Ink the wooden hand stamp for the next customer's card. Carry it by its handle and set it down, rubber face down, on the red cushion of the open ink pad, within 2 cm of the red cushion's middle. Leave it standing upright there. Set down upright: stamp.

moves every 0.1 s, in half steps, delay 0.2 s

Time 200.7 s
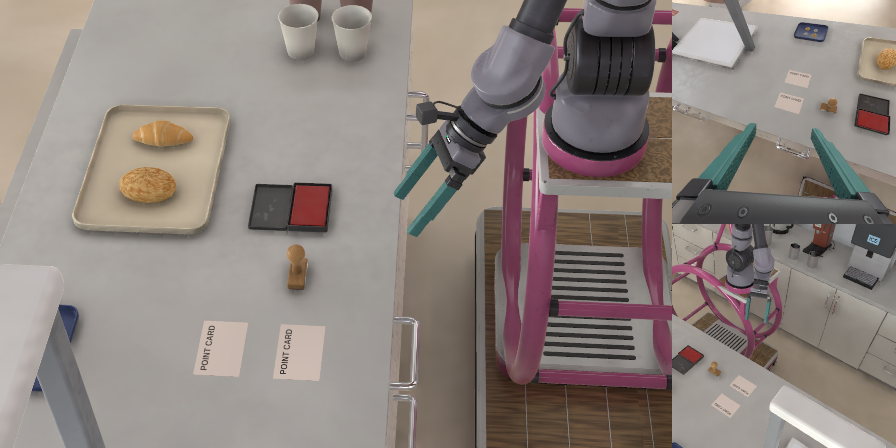C547 R517803536446581478481513597080e598682601

R457530540514498482500
R455536542514496482500
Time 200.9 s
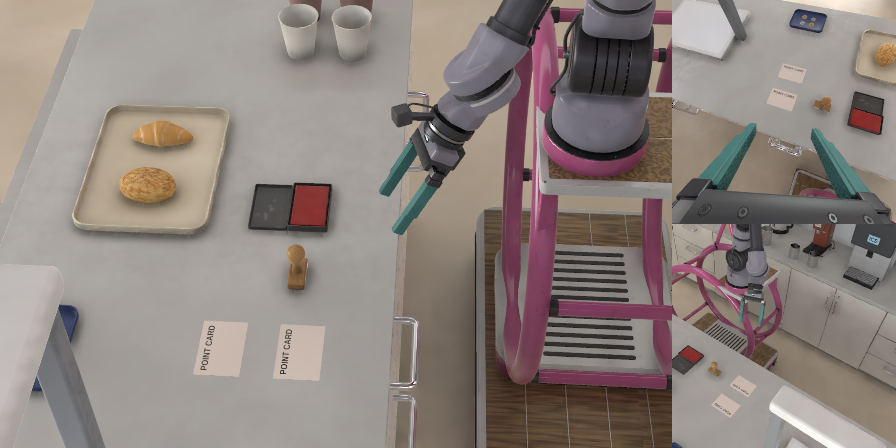C547 R512807540451586482481510598080e596683597

R448542549514496482500
R440548552512498484500e420520474
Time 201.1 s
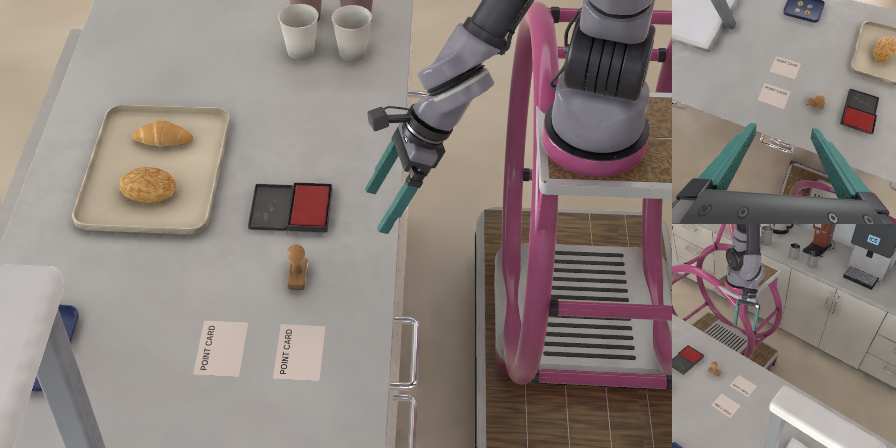C547 R507810544458589486481506598080e592684592

R436554553509498491500e410524488
R436560551505498495500e405528500
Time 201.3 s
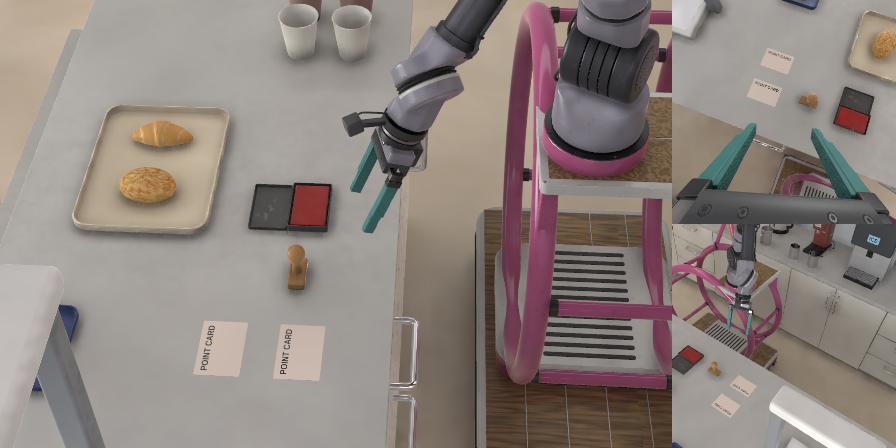C547 R500815549464593490480502598080e585686588

R438564547e402532507
R441568540e404536508
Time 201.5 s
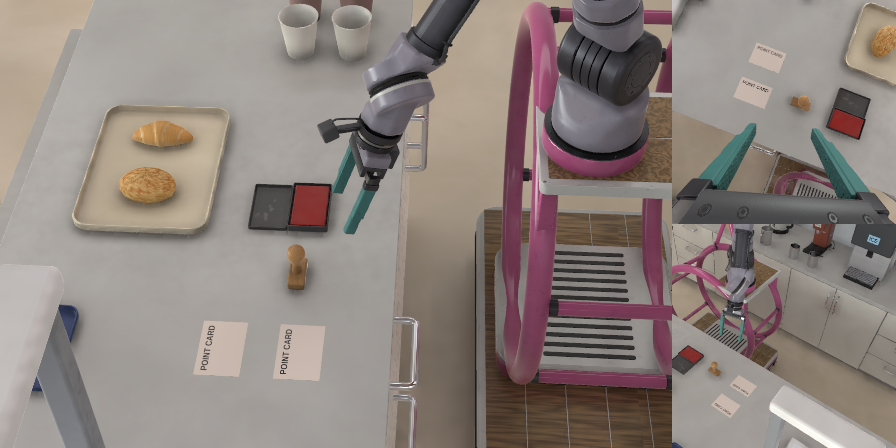C547 R493822555467594493479500598080e575688587

R450572531e410540506
R460566519e423540498
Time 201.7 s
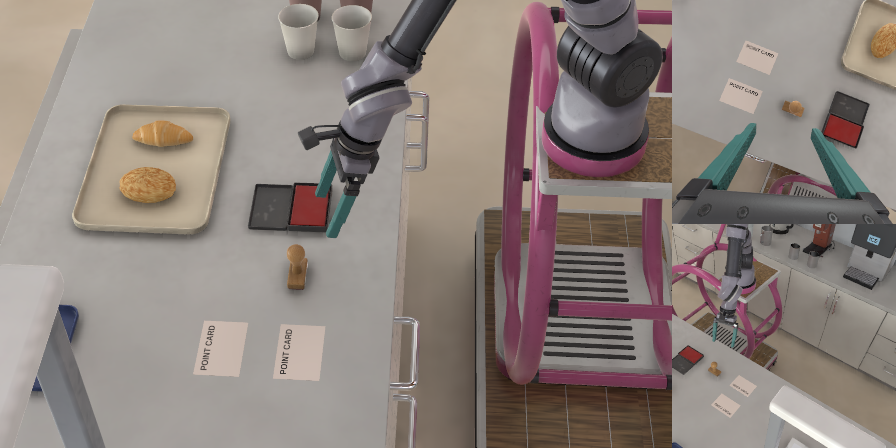C547 R486830559467594493479500598080e565692588

R471556512e442536487
R481540507e461528483
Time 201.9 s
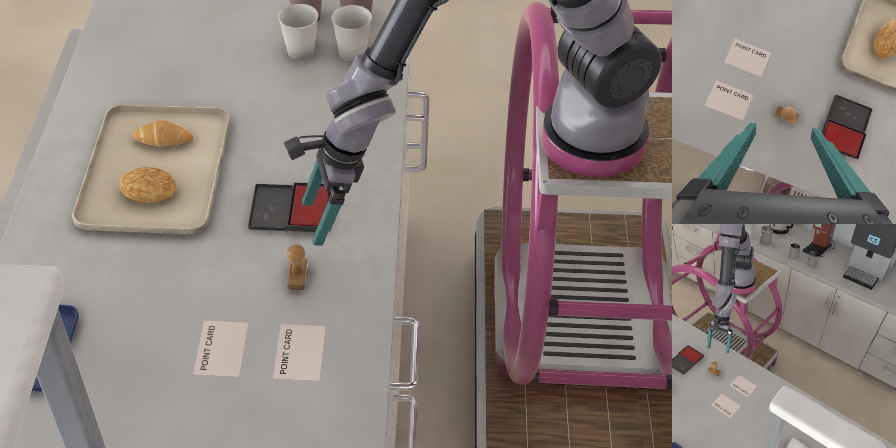C547 R481838562468594493479500598080e555696588

R490524501e478518485
R498512500e489510491
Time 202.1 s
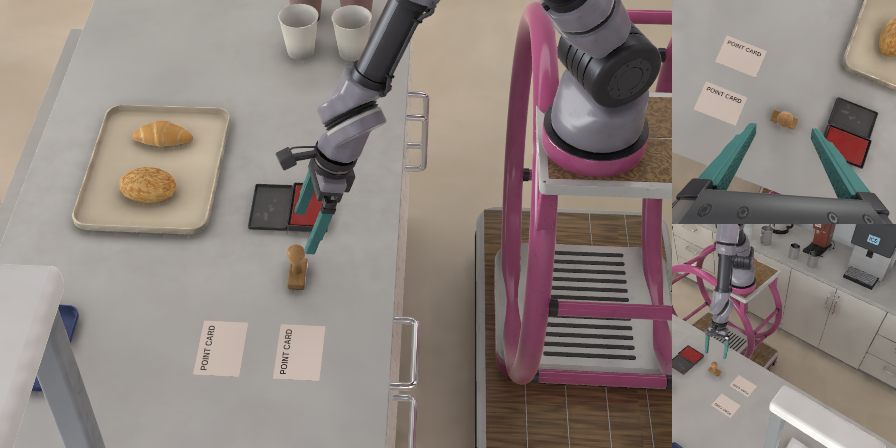C547 R478844563467594493479500598080e548700587

Re496504497
hold
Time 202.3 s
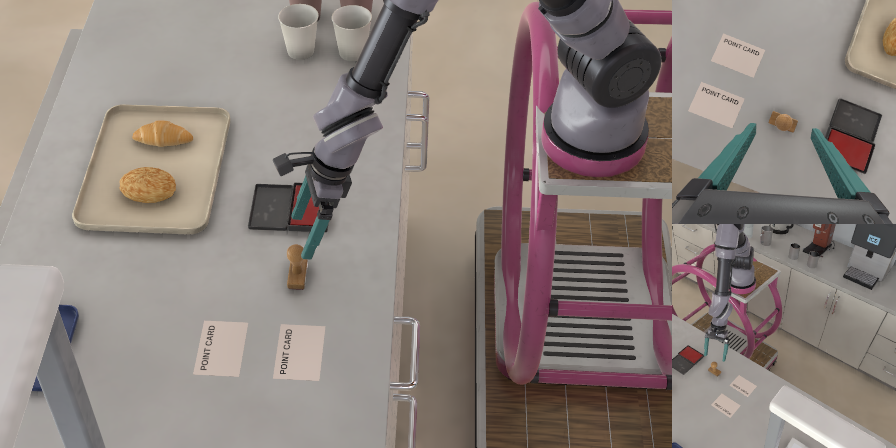C547 R477846563467594493479500598080e545702586

hold
hold
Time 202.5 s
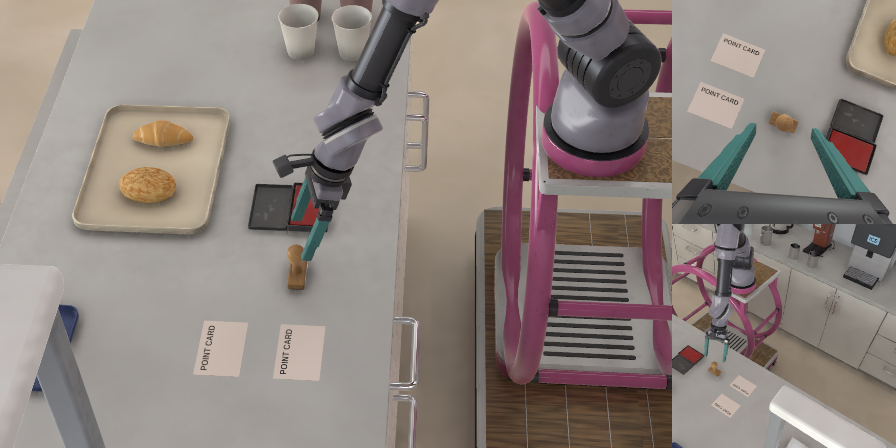C547 R477847563467594493479500598080e545703585

hold
R503494504
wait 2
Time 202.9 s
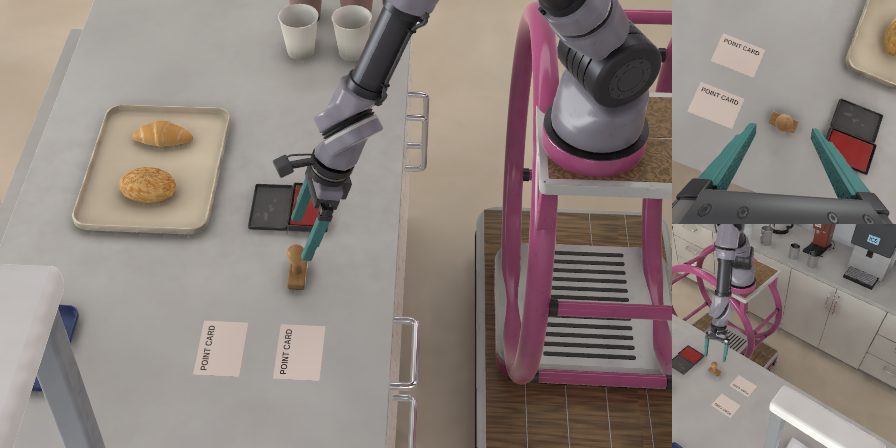C547 R477846563467594493479500598080e545703585

hold
R498514500
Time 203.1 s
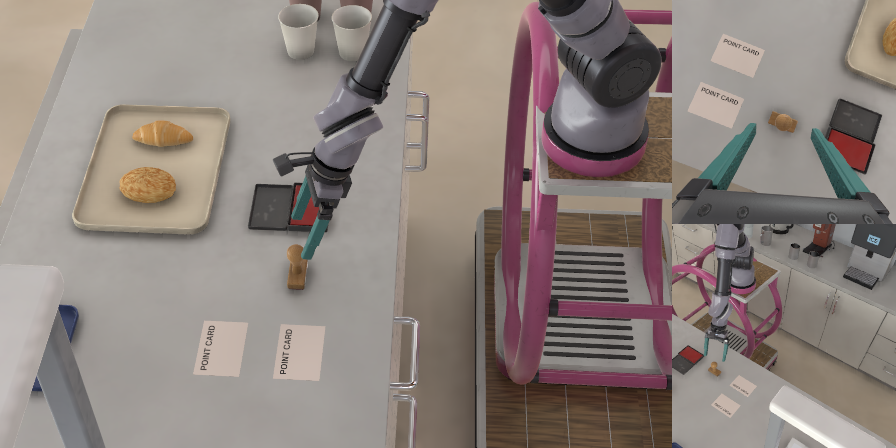C547 R477846563467594493479500598080e545703586

R492532501
R488546500
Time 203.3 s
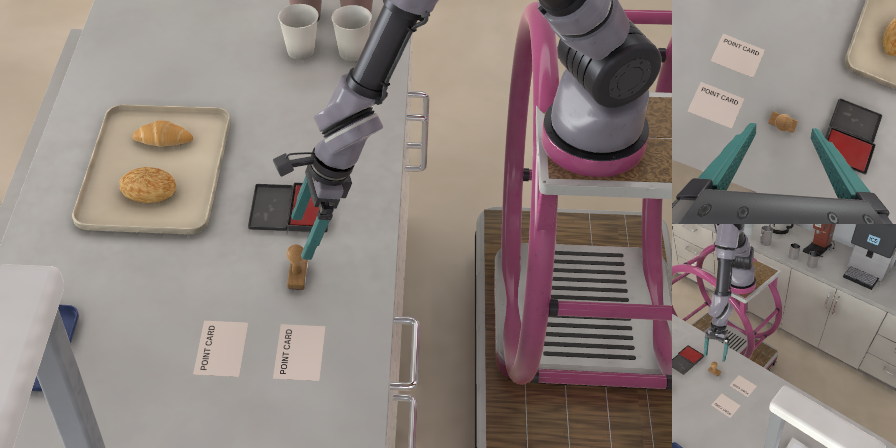C547 R477846563467594493479500598080e545703586

R484550500
R486546498
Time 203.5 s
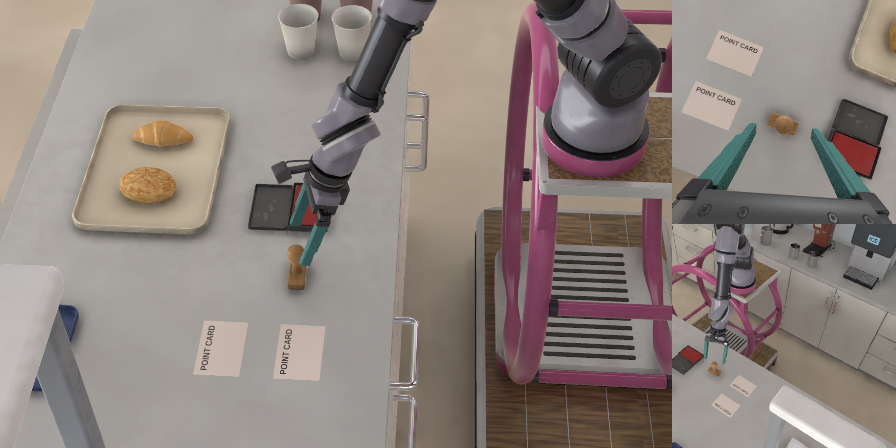C547 R475851563467594493479500598080e542705584

R490536501
R494522501
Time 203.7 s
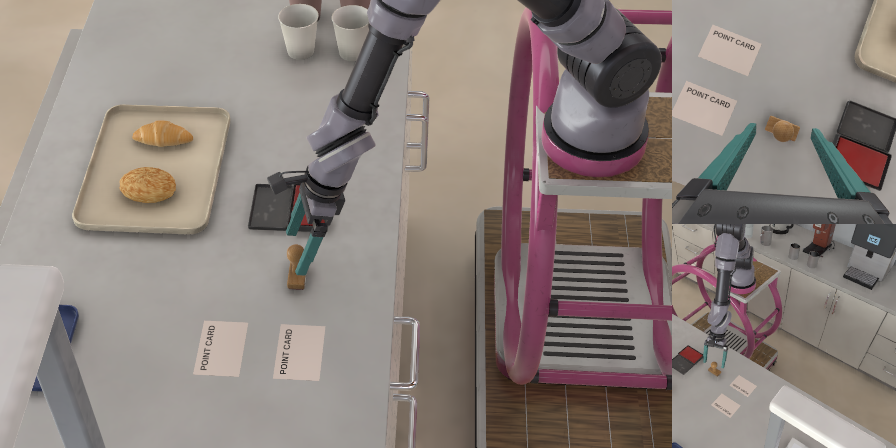C547 R474857563467594493479500598080e538709581

R496514501
R498506500
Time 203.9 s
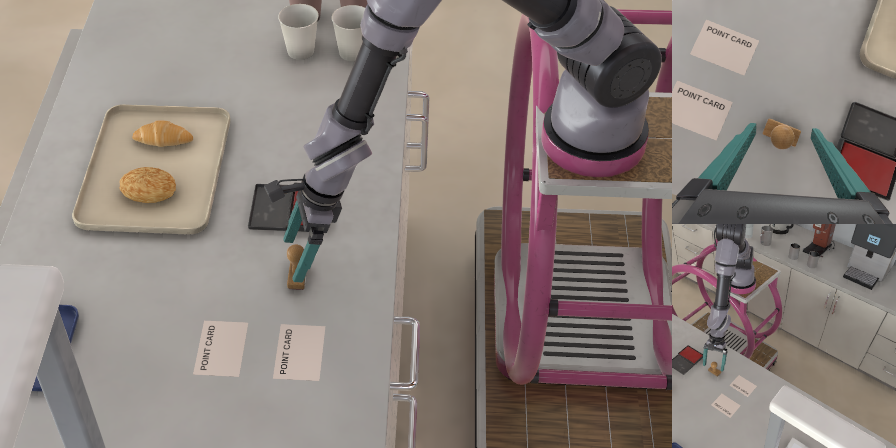C547 R472861563467594493479500598080e535713579

hold
hold
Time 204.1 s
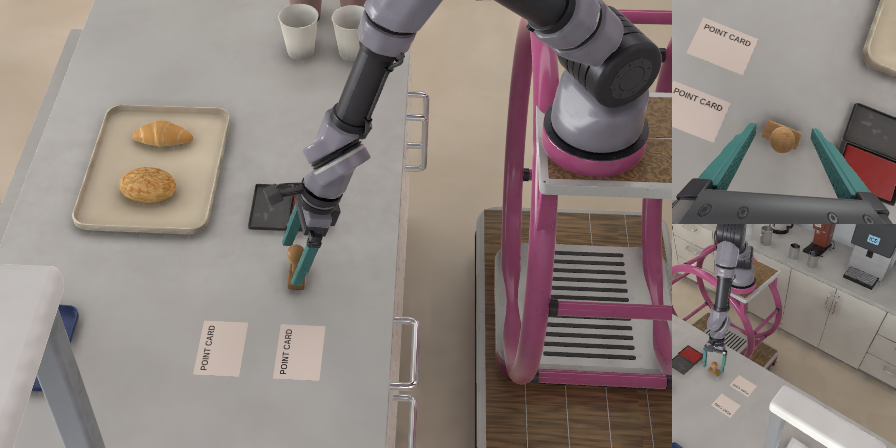C547 R472862563467594493479500598080e534714578

R502496502500500500460
R502496502500500500460
R502498502500500500460
hold
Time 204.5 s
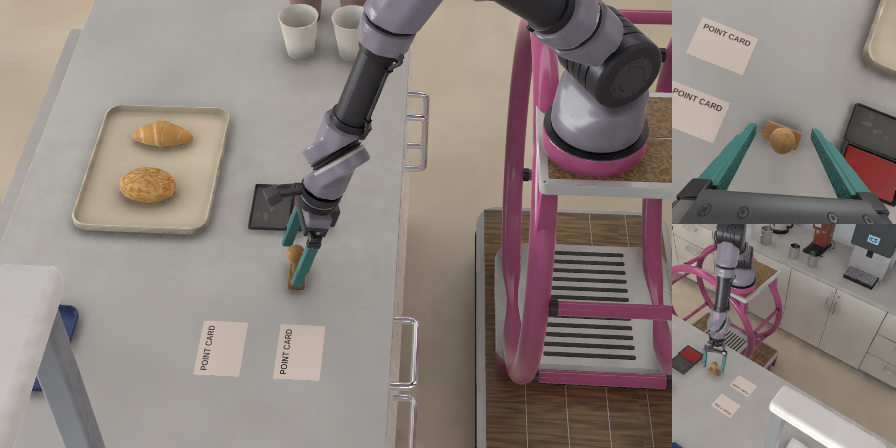C547 R472862563467594493479500598080e534714577

hold
hold
hold
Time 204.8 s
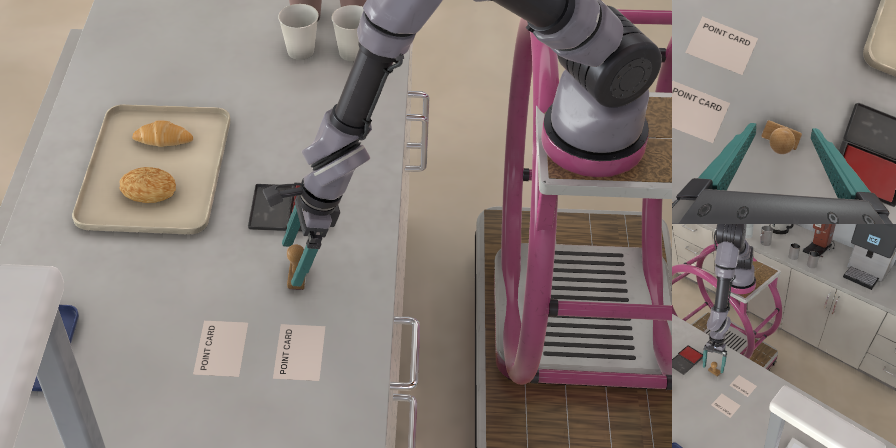C547 R472862563467594493479500598080e534714577

R502496500500500500460
R502496500500500500460
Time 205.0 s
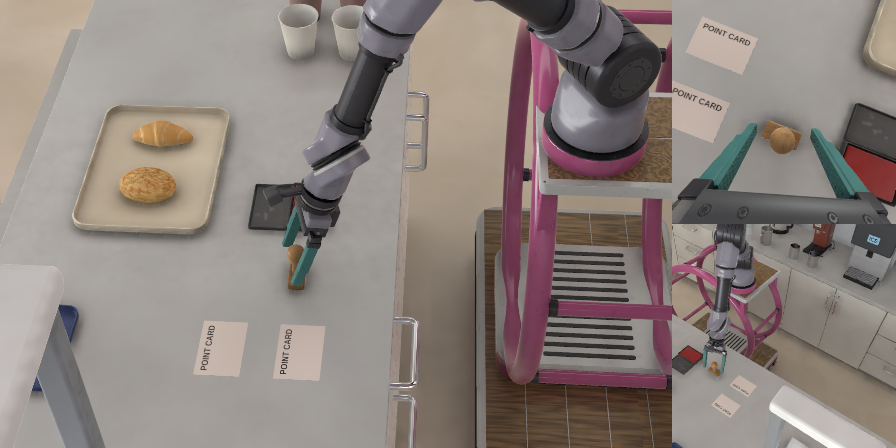C547 R472862563467594493479500598063e534714577

R502496502498500500460
hold
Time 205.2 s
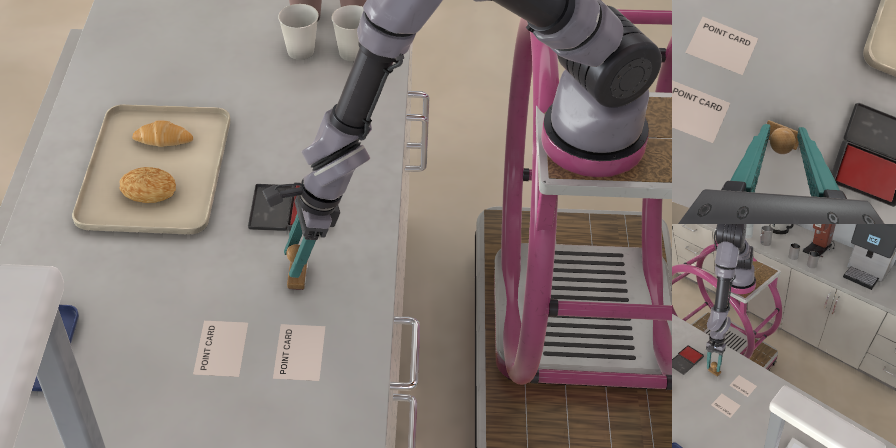C547 R472862562467594493479500598040e534714577

hold
hold
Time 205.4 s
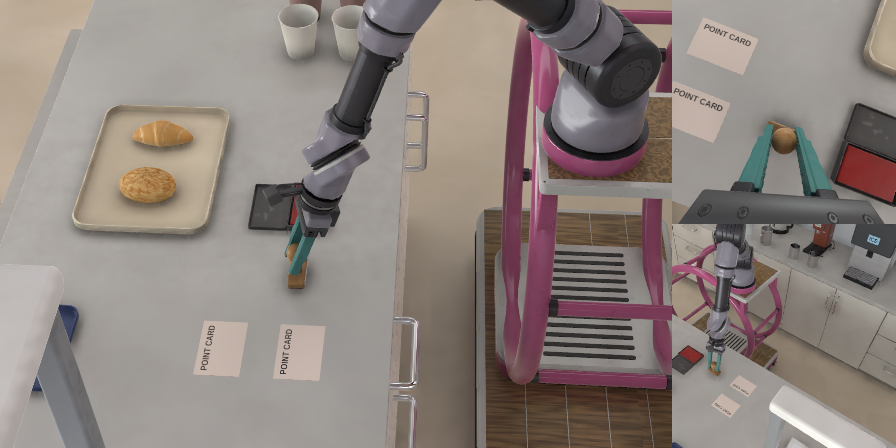C547 R472862563467594493479500598030e534714578

hold
R502486502
R503472506
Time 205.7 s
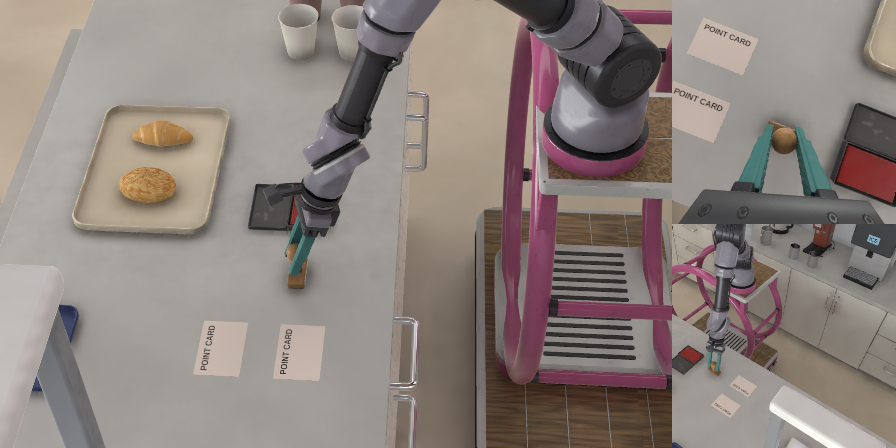C547 R472862563467594493479500598030e534714578

R502456518
R504446534
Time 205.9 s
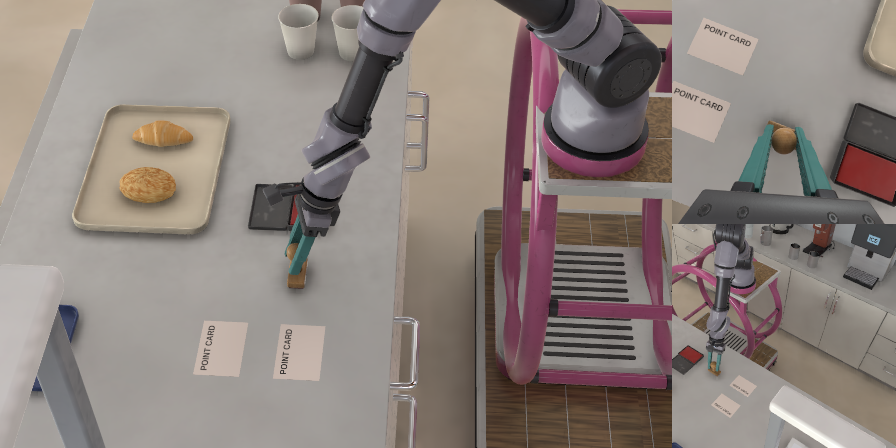C547 R472861563467594493479500598030e534714579

R508446558
R510452579
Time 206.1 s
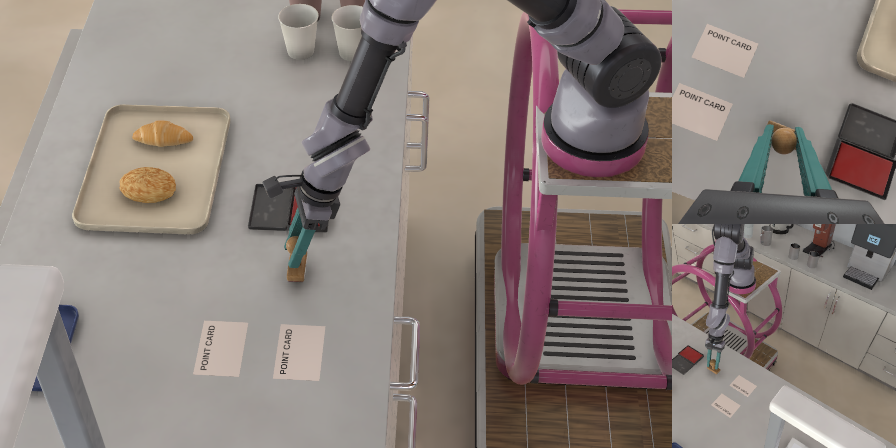C547 R472857564467594493479500598030e536711582

R512468593
R513482597
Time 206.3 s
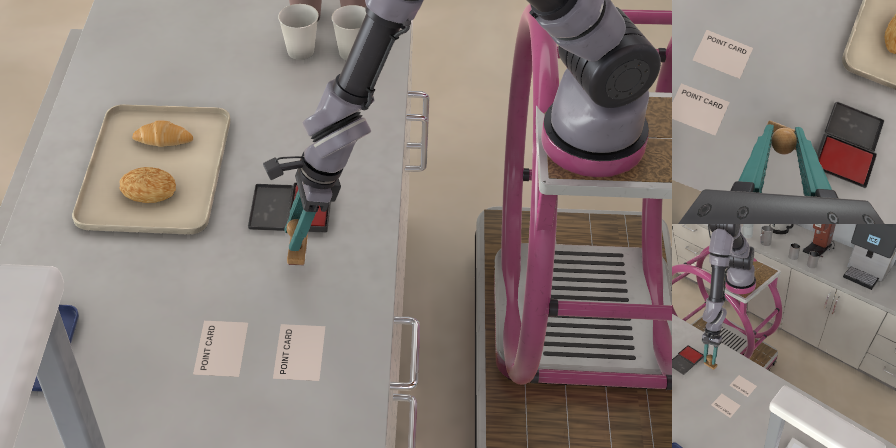C547 R473852570467594493479500598030e539706589

R512498595
R511510587
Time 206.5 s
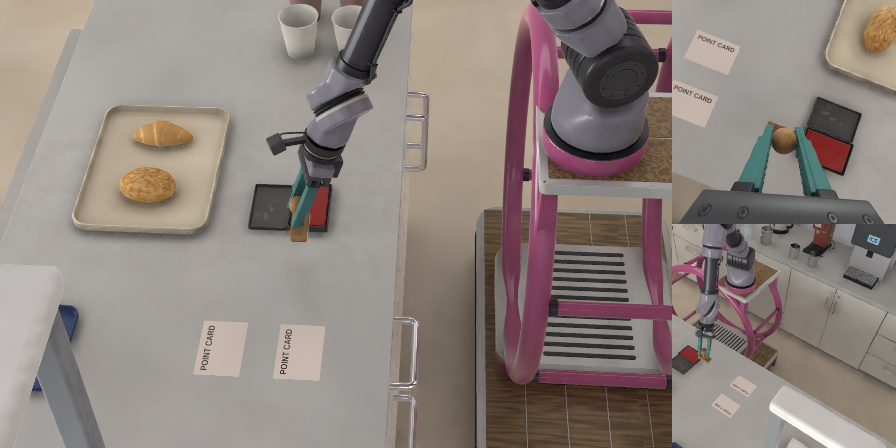C547 R474848580467594493479500598030e541703599

R509520569
R508524549
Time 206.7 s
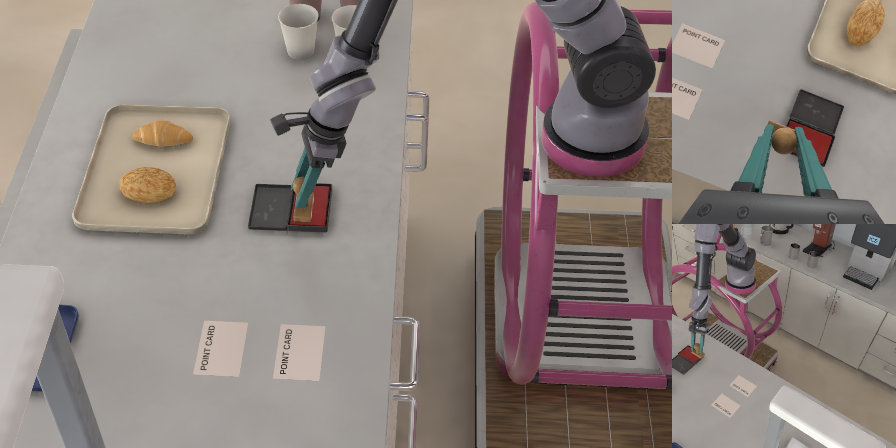C547 R475848590467594492479500598030e541702607

R506520531
R504514518
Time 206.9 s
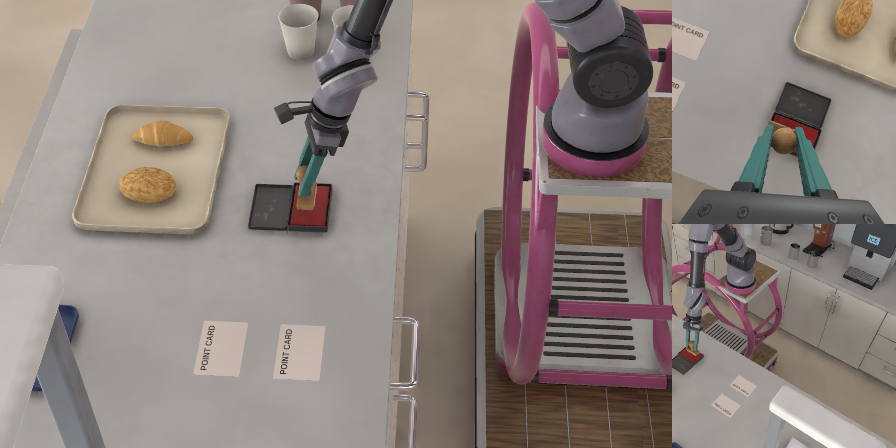C547 R476850598467594492479501598030e540703612

R503506508
hold
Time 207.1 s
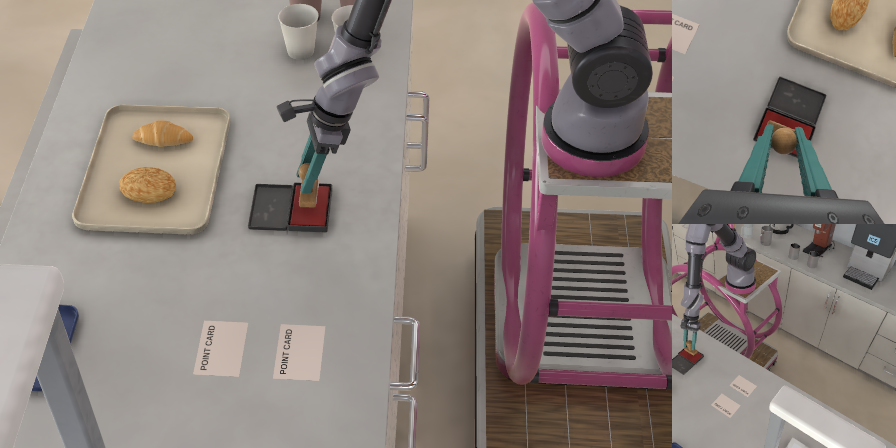C547 R476852601467594492479501598030e538704613

R502498502
hold
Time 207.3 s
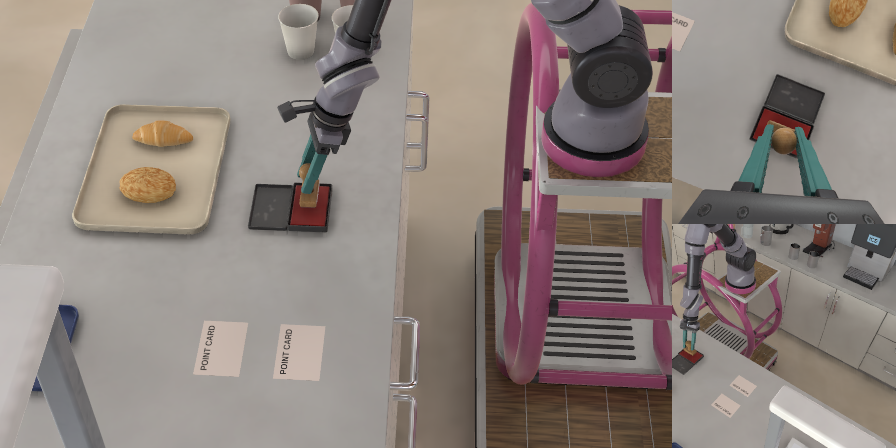C547 R476854602467594492479500598030e537705613

hold
R502508502
R500516502
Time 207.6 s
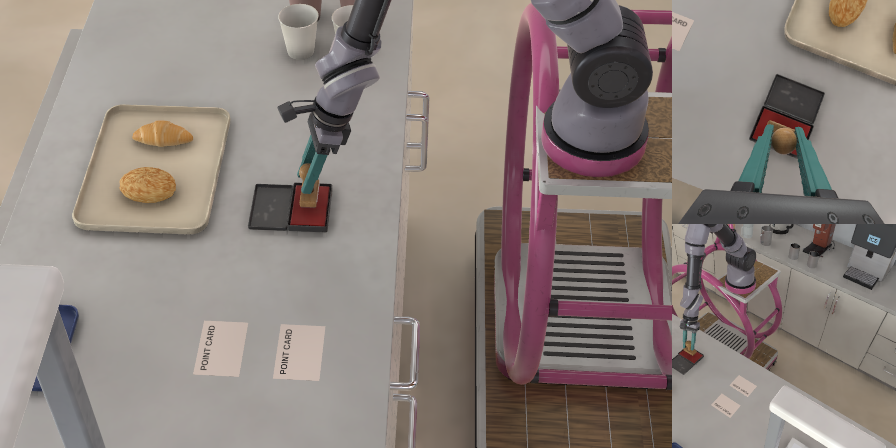C547 R476854602467594493479500598030e537705613

R500518500
R502514500
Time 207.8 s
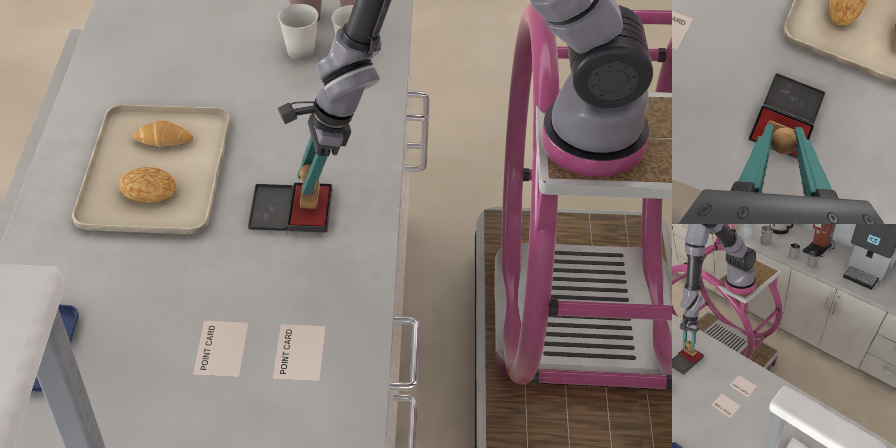C547 R477855602467594493479500598030e536705612

R502510500
R502508502
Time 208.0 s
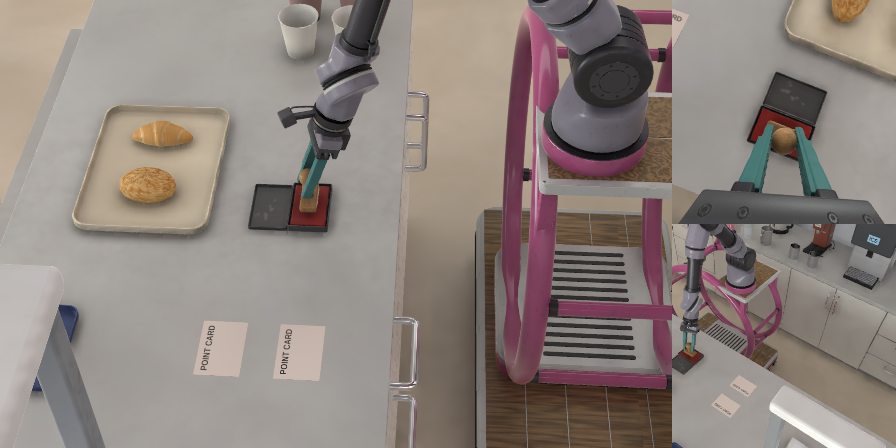C547 R476857602467594493479500598030e534707611

hold
hold
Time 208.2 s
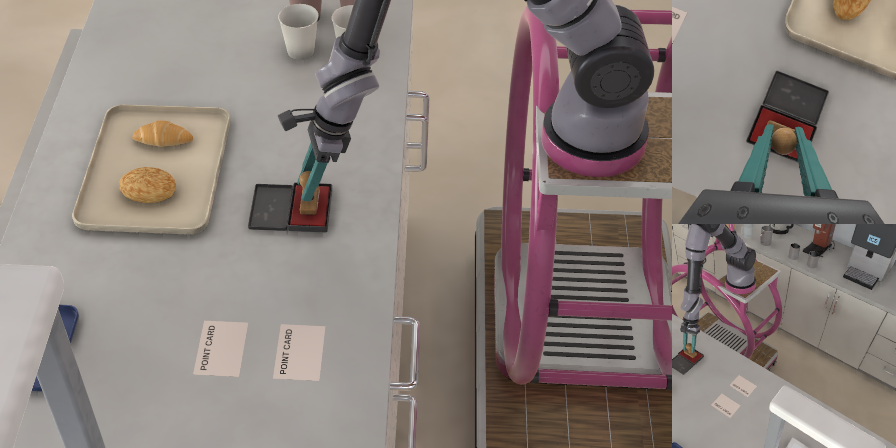C547 R476859602467594493479500598030e533708610

R502500500500500500540
R502500500500500500540
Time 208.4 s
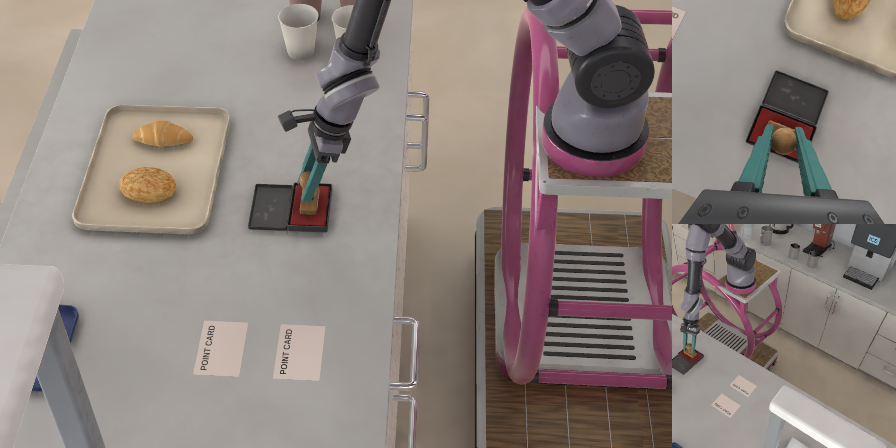C547 R476859602467594493479500598030e533708609

R502500502500500500540
R502500502500500500540
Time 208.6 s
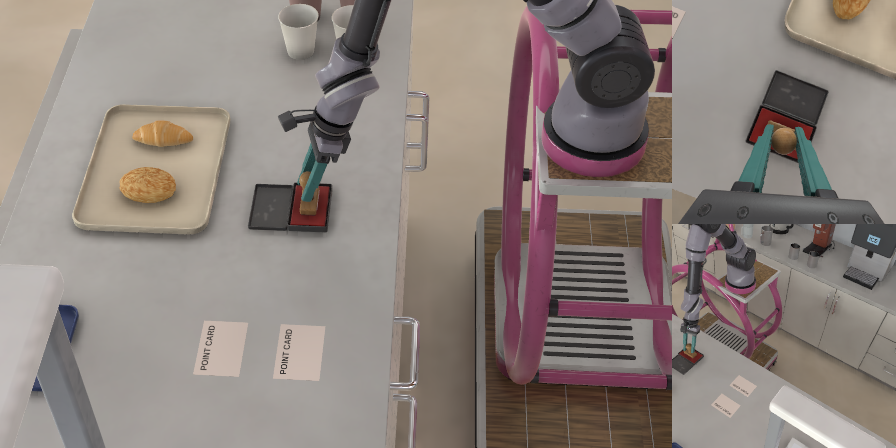C547 R476859602467594493479500598030e533708609

R502500502500500500536
hold
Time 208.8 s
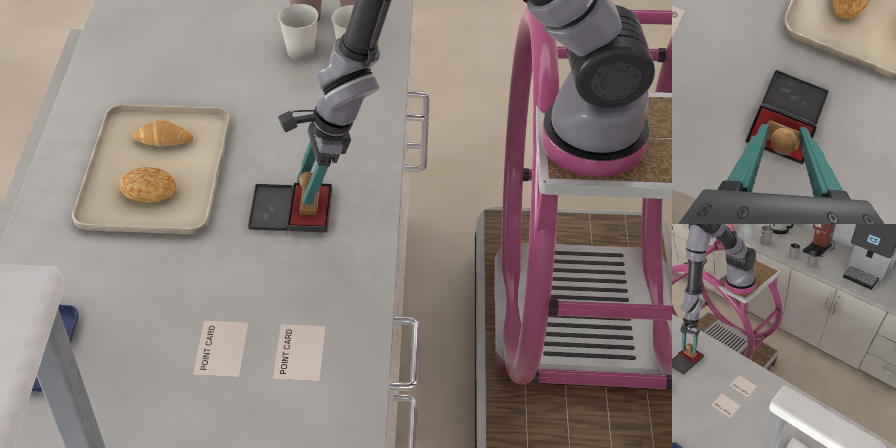C547 R476859602467594493479500598059e533708608

hold
hold
hold
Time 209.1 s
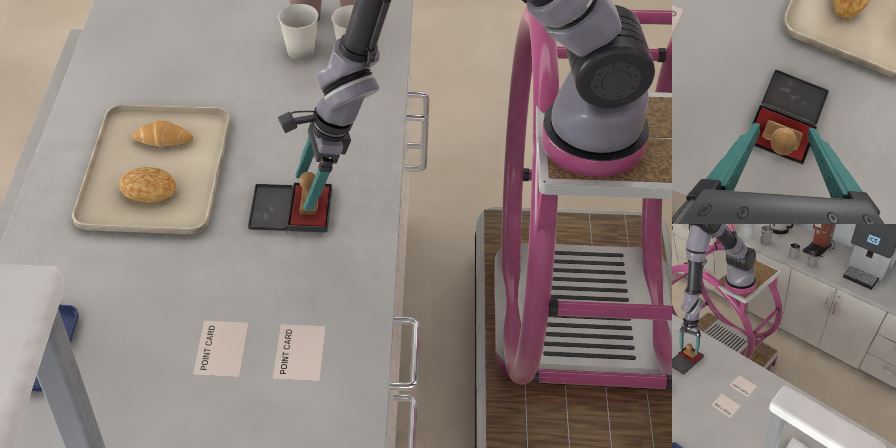C547 R476859602467594493479500598070e533708608

hold
R504494499
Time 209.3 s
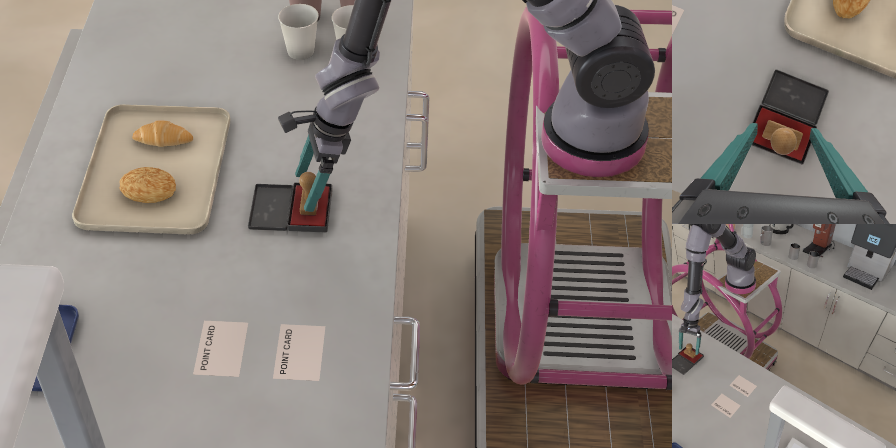C547 R476859602467594493479500598080e533708608

R508482501
R513466504
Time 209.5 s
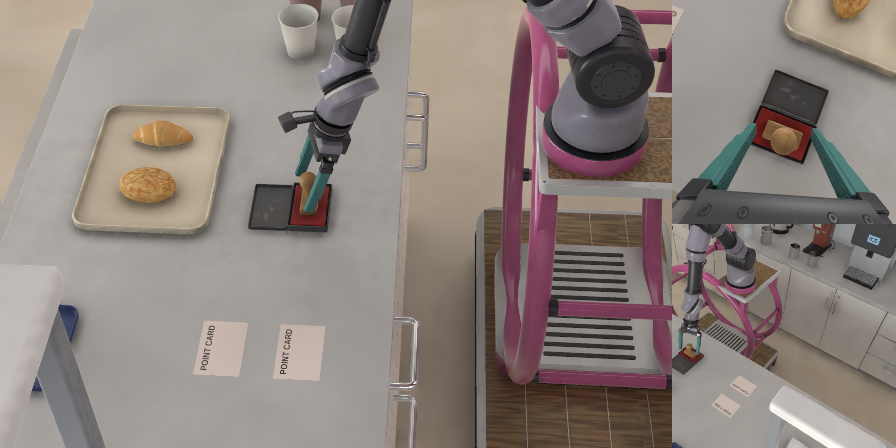C547 R476859602467594493479500598080e533708608

R521446505
R527428505
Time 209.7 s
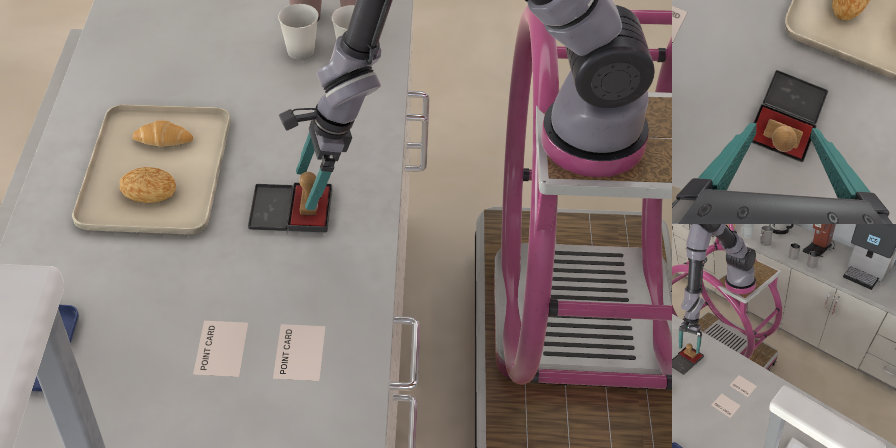C547 R477857603467594493479500598080e534707609

R529420506
R529424508
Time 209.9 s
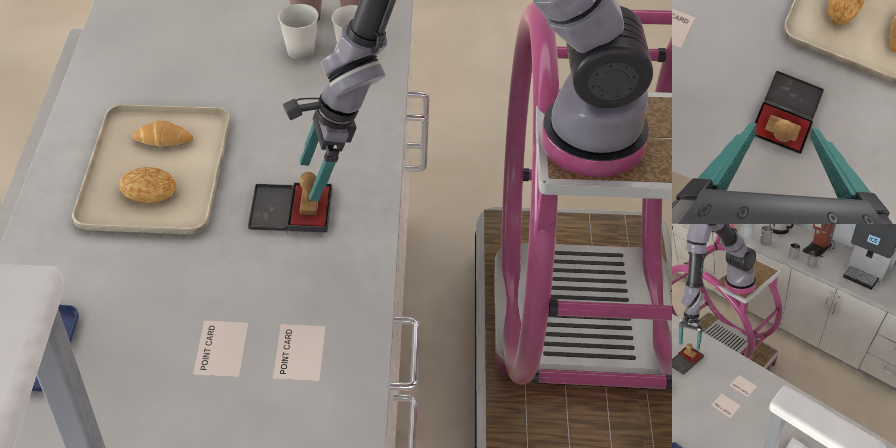C547 R479850603467594493479500598080e539703612

R523440507
R517458504e540484541
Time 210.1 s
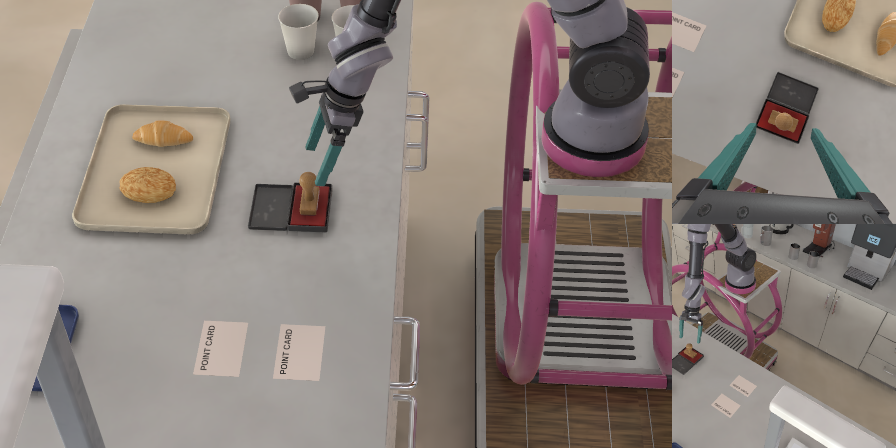C547 R482842604467594493479499598080e548698617

R508478501e520494526
hold
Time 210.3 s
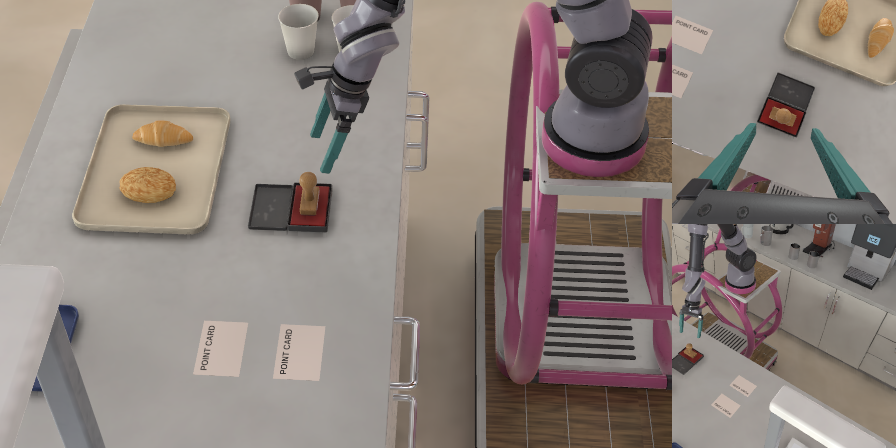C547 R485836604467594493479499598080e555694622

hold
hold
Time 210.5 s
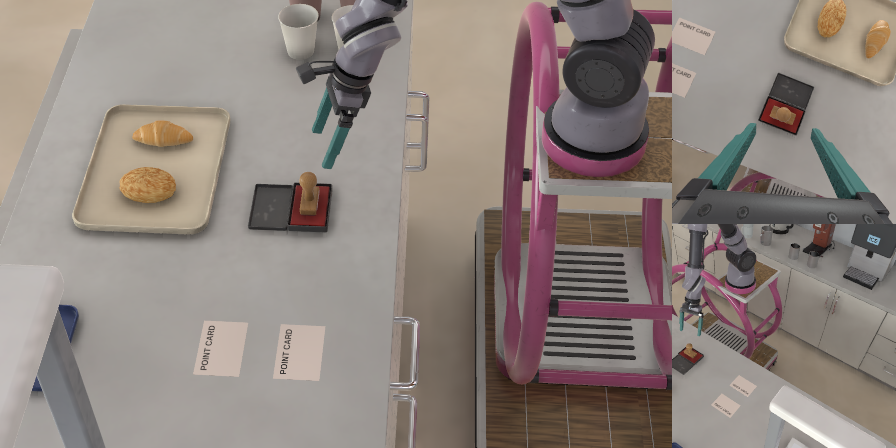C547 R485834604467594493479500598080e557693625

hold
hold
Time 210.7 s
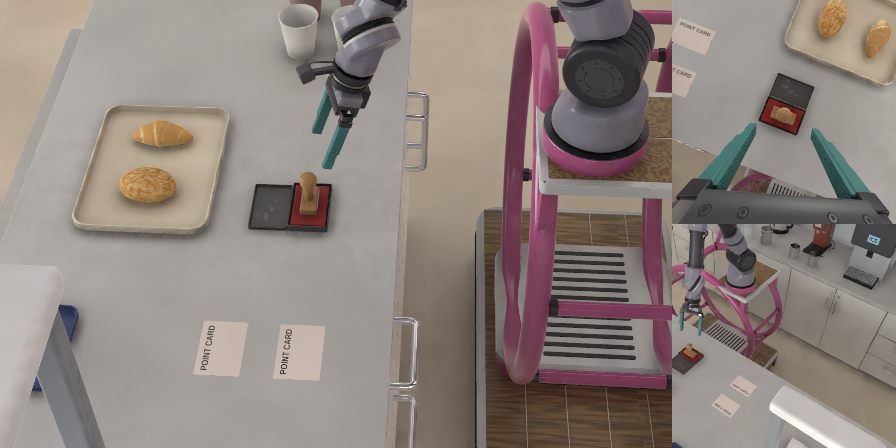C547 R485835604467594493479500598080e557693625

hold
hold
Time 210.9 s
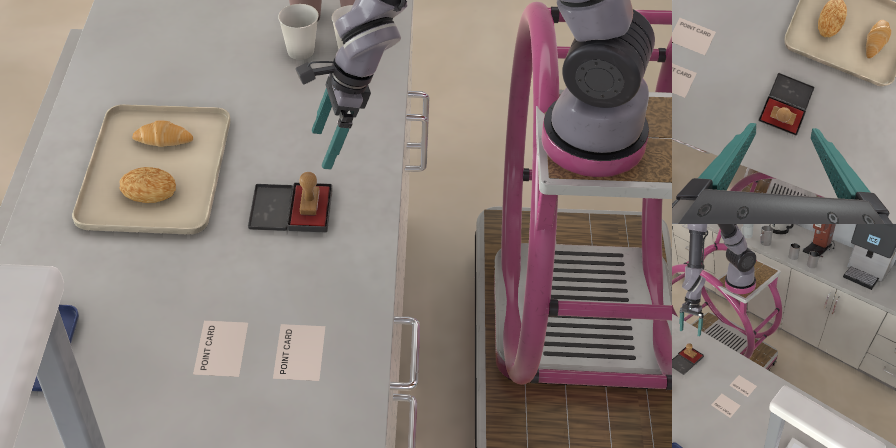C547 R485835604467594493479500598080e557693625

hold
hold
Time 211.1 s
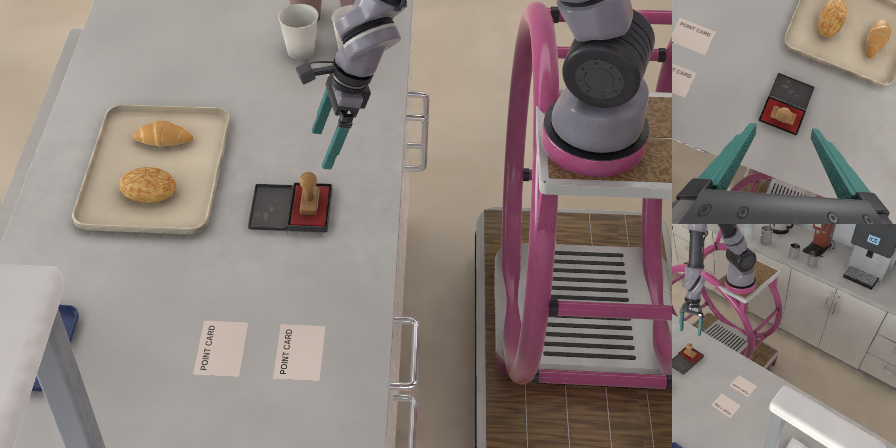C547 R485835604467594493479500598080e557693625

hold
hold
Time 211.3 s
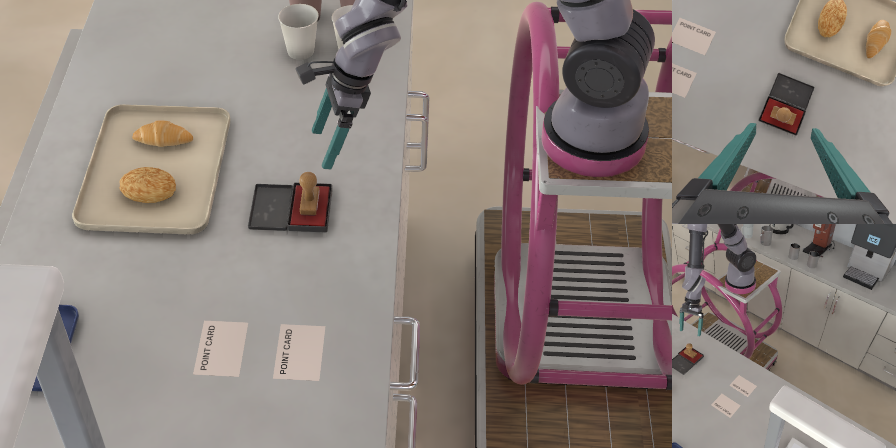C547 R485835604467594493479500598080e557693625

done
